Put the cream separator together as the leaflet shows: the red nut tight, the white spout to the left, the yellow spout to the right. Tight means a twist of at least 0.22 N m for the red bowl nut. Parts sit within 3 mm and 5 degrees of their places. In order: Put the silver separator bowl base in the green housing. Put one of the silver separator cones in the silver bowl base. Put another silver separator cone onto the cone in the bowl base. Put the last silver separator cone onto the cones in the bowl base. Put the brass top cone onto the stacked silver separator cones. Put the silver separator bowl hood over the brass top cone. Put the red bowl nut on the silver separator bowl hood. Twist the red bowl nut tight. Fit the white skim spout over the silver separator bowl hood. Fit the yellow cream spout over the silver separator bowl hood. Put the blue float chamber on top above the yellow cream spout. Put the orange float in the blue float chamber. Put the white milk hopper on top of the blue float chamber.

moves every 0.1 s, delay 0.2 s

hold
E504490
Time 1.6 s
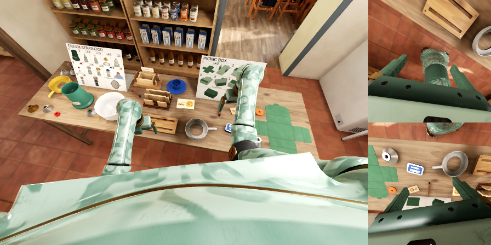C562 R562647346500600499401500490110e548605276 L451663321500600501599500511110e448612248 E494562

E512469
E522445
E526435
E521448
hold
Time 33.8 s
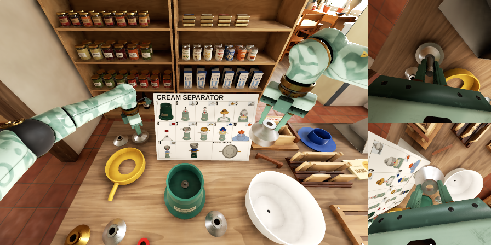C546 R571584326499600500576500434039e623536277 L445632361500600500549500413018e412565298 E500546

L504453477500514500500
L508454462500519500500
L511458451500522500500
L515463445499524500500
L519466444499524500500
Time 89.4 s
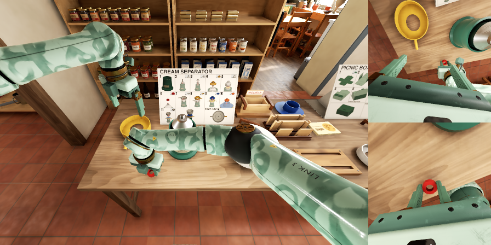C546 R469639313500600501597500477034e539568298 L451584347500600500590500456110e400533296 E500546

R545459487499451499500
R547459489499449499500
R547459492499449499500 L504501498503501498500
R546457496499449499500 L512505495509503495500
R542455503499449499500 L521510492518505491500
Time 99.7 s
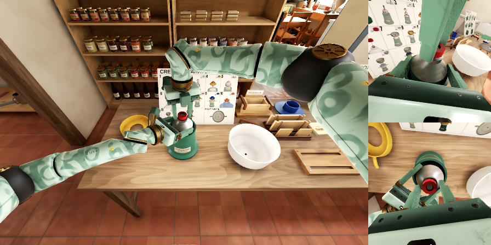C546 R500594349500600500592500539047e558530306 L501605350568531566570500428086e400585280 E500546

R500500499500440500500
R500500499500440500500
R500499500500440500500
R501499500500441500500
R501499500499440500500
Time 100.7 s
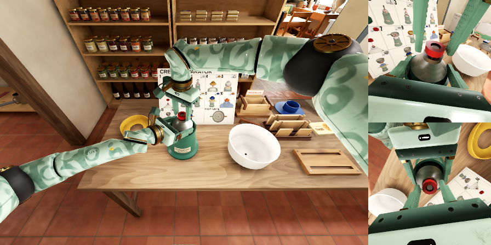C546 R500594349501600500421500562047e557527305 L501605350568531566570500428086e400585280 E500546

hold
hold
R500499500500500500460
R500500500500500500460
R500500500500500500465
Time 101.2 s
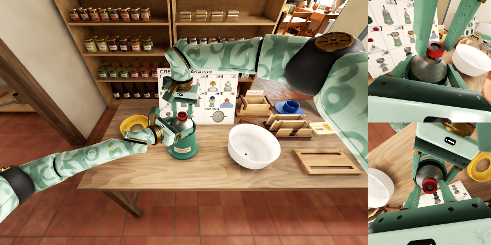C546 R501594349501600501403500523047e557526305 L501605350568531566570500428086e400585280 E500546

hold
R500500500500505500500
R500500499500525500500
R500500499500546500500
R500500500500557501500e504506501
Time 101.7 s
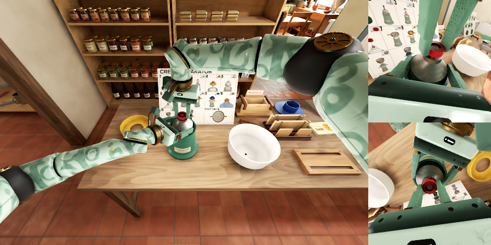C546 R500594349501600500403501526034e556526305 L501605350568531566570500428086e400585280 E500546

R500500499500559501500
R500500499500560500500
R500500499500560500500
R500500499500560500500
R500500499500560500500
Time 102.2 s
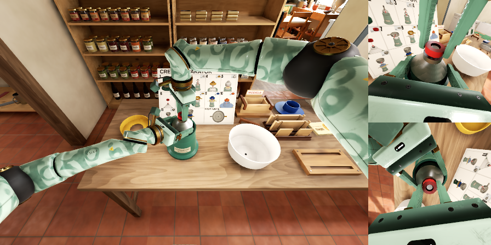C546 R500594349500600500457500590034e557528306 L501605350568531566570500428086e400585279 E500546

R500500499500559500500
R500500499500560500500
R500500499500559500500
R500500499500560500500
R500500499500559500500
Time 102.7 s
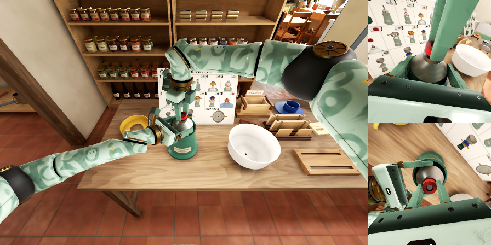C546 R500594349500600500568500573034e558529306 L501605350568531566569500428086e400585279 E500546

R500500499500559500500
R500500499500559500500e502507501
R500500499500560500500
R500500499500560500500
R500500499500560500500
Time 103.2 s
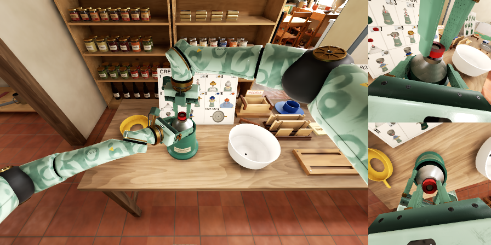C546 R500594349500600500597501474034e559532306 L501605350568531566569500428086e400585279 E500546

R500500499500559500500
R500500499500560500500
R500500499500560500500
R500500499500560500500
R500500500500560500500
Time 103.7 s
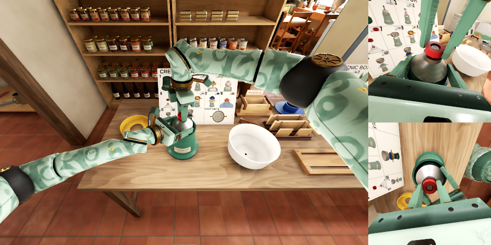C546 R500594349500600501522501402034e559534307 L501605350568531566569500428086e400585279 E500546

R500500500500556500500
R500500500500535500500
hold
R500500500500502500500
hold
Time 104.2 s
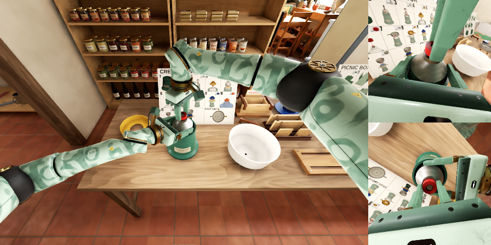C546 R501594349501600501433501426034e559537307 L501605350568531566570500428086e400585280 E500546

R500500500500500500514
R500500500500500500513
hold
R500499499
R500499499500496500500
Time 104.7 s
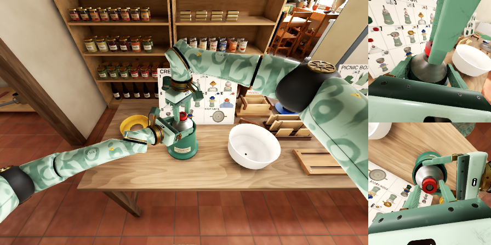C546 R500595349501600500431501427047e559537307 L501605350568531566570500428086e400585280 E500546

R500499499500476500500
R500500500500454500500
R500499499500442500500
R500499500500440500500
R501499500500441500500
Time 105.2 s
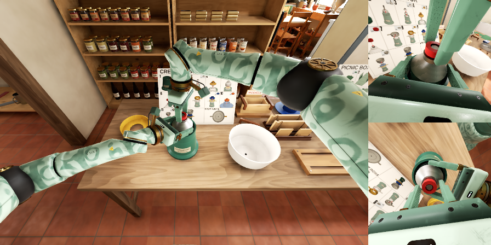C546 R500595349501600500470501405047e559536307 L501605350568531566570500428086e400585280 E500546

R501500499500440500500
R500499499500440500500
R500499500500440500500
R500500500500440500500
R500500500500441500500
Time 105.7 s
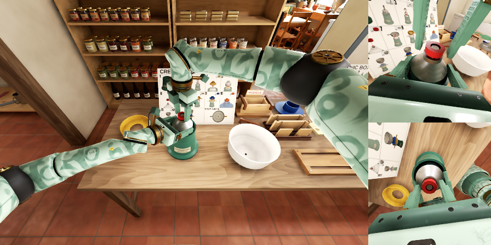C546 R500594349500600501571500429047e559533306 L501605350568531566570500428086e400585280 E500546

R500499499500441500500
R501499499500440500500
R500499499500440500500
R500500500500440500500
R500500500500441500500
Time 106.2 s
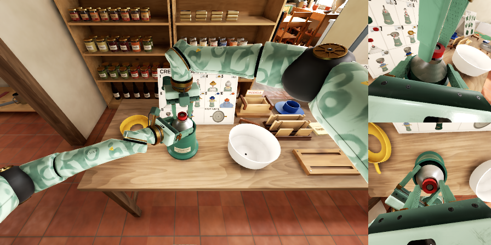C546 R500594349500600500598500519047e558530306 L501605350568531566570500428086e400585280 E500546

R500499500500441500500
R500499499500441500500
R500499499500441500500
R501500499500440500500
R501500500500440500500
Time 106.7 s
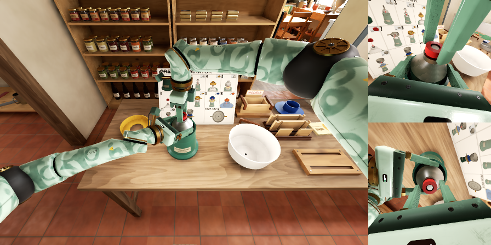C546 R500594349500600500518499598047e557528306 L501605350568531566570500428086e400585280 E500546

R500499500499441500500
R500499500499440500500
R500500500500440500500
R501500500500444500500
R500499499500465500500
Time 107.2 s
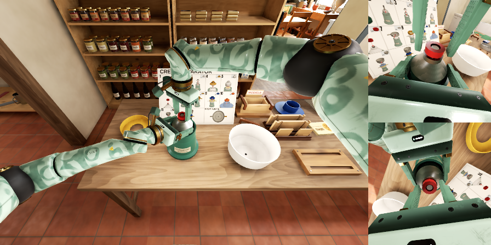C546 R500594349500600500421500561047e557527305 L501605350568531566570500428086e400585280 E500546

R500499499500487500500
hold
hold
R500500500500501500460
R500499500500500500460
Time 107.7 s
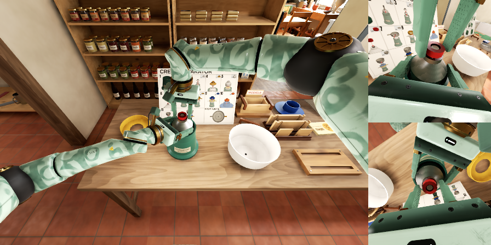C546 R500594349500600500403500523047e557526305 L501605350568531566570500428086e400585280 E500546

R500499499500500500460
R500499499500500500490
R500499499500504500490
R500499499500524500490
R500499499500546500500
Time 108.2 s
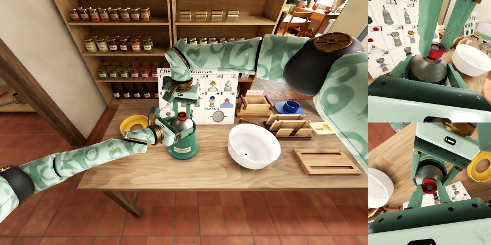C546 R500594349500600500403500523034e557526305 L501605350568531566570500428086e400585279 E500546

R500499500500558500500
R500499499500560500500e503506501
R500499499500560500500
R501499499500560500500
R500499499500560500500
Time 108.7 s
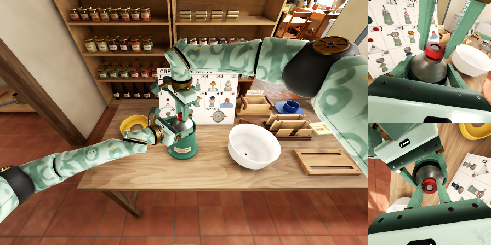C546 R500594349500600500456500590034e557527306 L501605350568531566570500428086e400585279 E500546

R500499499500560500500
R500499499500560500500
R500499499500559500500
R500499499500559500500
R500499499500559500500
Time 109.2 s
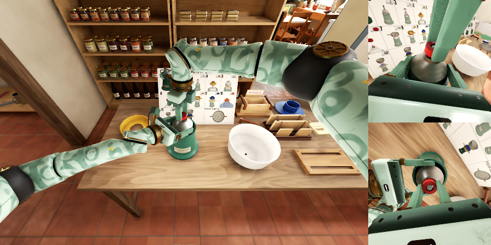C546 R500594349500600500560500580034e558529306 L501605350568531566569500428086e400585280 E500546

R500499499500560500500
R500499499500560500500
R500499499500560500500
R500499499500559500500
R500499499500560500500
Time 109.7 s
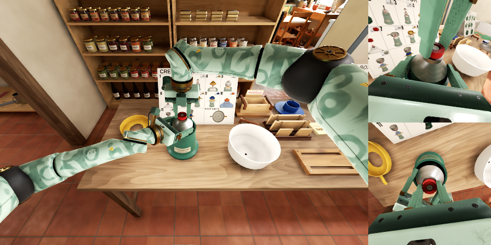C546 R500595349500600501599500484034e559531306 L501605350568531566569500428086e400585279 E500546

R500499499500560500500
R500499499500560500500e500508501
R500499499500560500500
R500499499500560501500
R500499499500560501500
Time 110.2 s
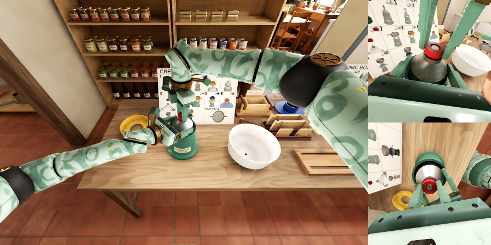C546 R500595349501600501531501405034e559534306 L501605350568531566569500428086e400585279 E500546

R500499500500560500500
R500499500500555500500
R500499499500536500500
hold
hold
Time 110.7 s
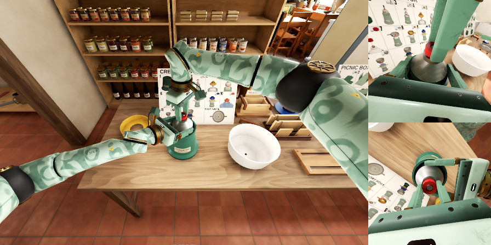C546 R501595349501600500435501424034e559537307 L501605350568531566570500428086e400585280 E500546

hold
R500499500500500500514
R500499500500500500513
hold
hold
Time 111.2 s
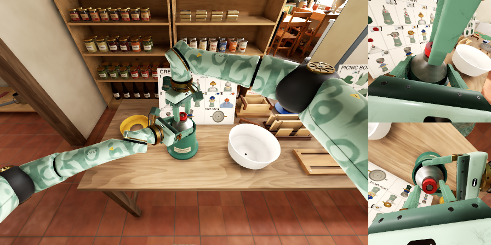C546 R500595349500600500431500428048e559538307 L501605350568531566570500428086e400585280 E500546

R500500499500487500500
R500500499500464500500
R500499500500447500500
R500499499500441500500
R500499499500440500500
R501499500500441500500
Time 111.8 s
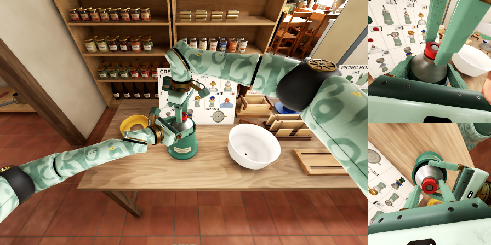C546 R500595349500600500469500405047e559536307 L501605350568531566570500428086e400585280 E500546

R500500500500440500500
R500500500500440500500
R500499499500441500500
R501499499500440500500
R500499500500440500500
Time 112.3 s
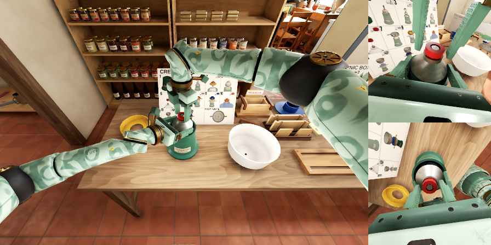C546 R500595349500600500562500422047e558533306 L501605350568531566570500428086e400585280 E500546

R500500500500441500500
R500500499500440500500
R500499499500440500500
R500499500500441500500
R500499500500440500500
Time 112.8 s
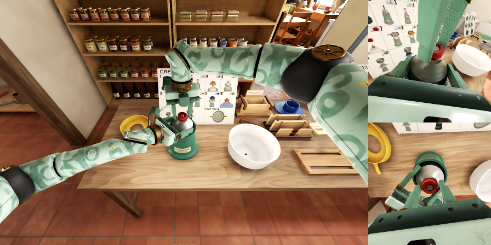C546 R500595349500600500596500530047e558530306 L501605350568531566570500428086e400585280 E500546

R501500499500440500500
R500500499500440500500
R500499500499440500500
R500499500499440500500
R501499500500441500500
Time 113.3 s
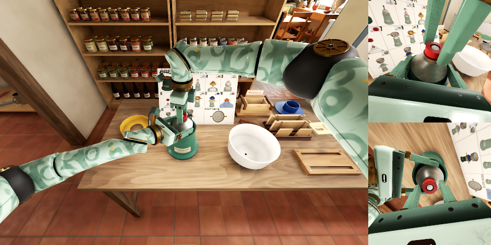C546 R500595349500600501529499596047e558528306 L501605350568531566570500428086e400585280 E500546

R500499499500441500500
R500499499500440500500
R500500500500440500500
R501500500500454500500
R500500499500476500500
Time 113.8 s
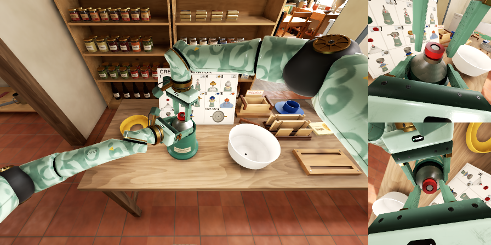C546 R500595349500600500421500561047e557527305 L501605350568531566570500428086e400585280 E500546

hold
hold
R500499500500501500460
R500499500500501500460
R500499500500500500460
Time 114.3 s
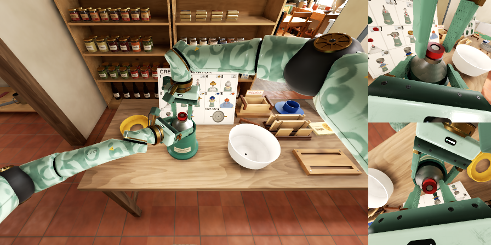C546 R500595349500600501403500523047e557526305 L501605350568531566570500428086e400585280 E500546

R500500499500500500490
R500500499500504500490
R500500499500524500490
R500500500500546500500
R500500500500557500500
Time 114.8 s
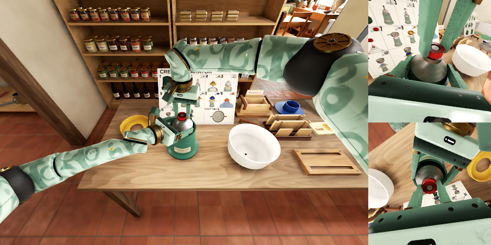C546 R500595349500600501403500526034e557526305 L501605350568531566570500428086e400585280 E500546

R500500499500560500500
R500500499500559500500e503507501
R501500499500559500500
R501500499500560501500
R500500499500560500500
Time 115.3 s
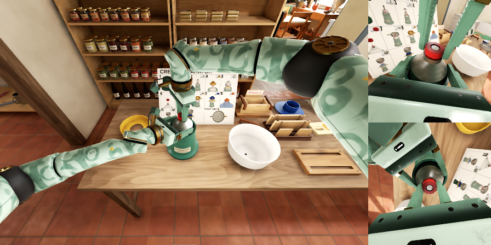C546 R500595349501600500466500594034e557528306 L501605350568531566570500428086e400585279 E500546

R500500499500559500500
R500500499500559500500
R500500499500560500500
R500500499500560500500
R500500499500560500500
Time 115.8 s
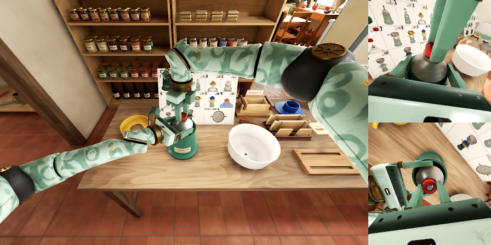C546 R500595349500600500568500574034e558530306 L501605350568531566569500428086e400585280 E500546

R500500499500559500500
R500500499500560500500
R500500499500559500500
R500500499500559500500
R500500499500560500500
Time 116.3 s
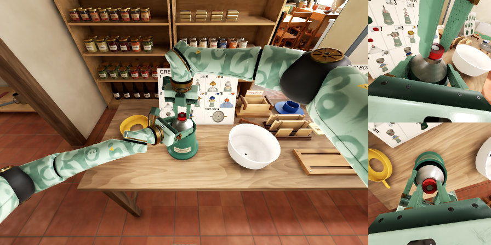C546 R500595349500600500597500474034e558532306 L501605350568531566569500428086e400585279 E500546

R500500499500560500500
R500500499500560500500
R500500499500560500500
R500500499500560500500
R500500500500560500500
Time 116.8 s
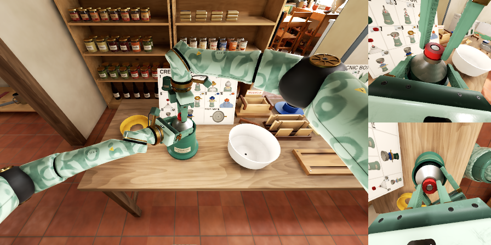C546 R500595349500600501532500405034e559535307 L501605350568531566569500428086e400585279 E500546

R500500500500555500500
R500500500500535500500
hold
R500499500500502500500
hold
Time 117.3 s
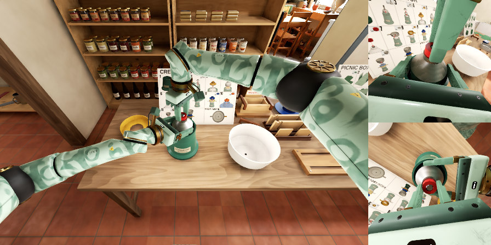C546 R500595349500600500435501424034e559537307 L501605350568531566570500428086e400585280 E500546

R500499499500500500514
R500499499500500500513
hold
R500500500
R500500500501496500500
